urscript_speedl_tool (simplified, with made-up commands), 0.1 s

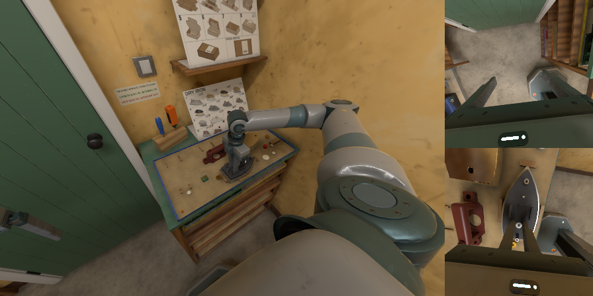R 55 565 444, 0 100 0, 55 0 -84, 21. L -533 478 89, 0 100 0, 83 0 56, 128. Base. Head -34 44. Camera 621, 0 70 71, 100 0 0

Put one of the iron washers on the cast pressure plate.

right: speedl(in_tool([0.151, 0.020, -0.091, -0.01, 0.00, 0.43]), a=5)
right: rq_move(199)
left: speedl(in_tool([0.000, 0.000, 0.000, 0.00, 0.00, 0.00]), a=5)
left: rq_move(0)
set_base([0.000, 0.000, 0.00])
set_head([0.00, 0.00])
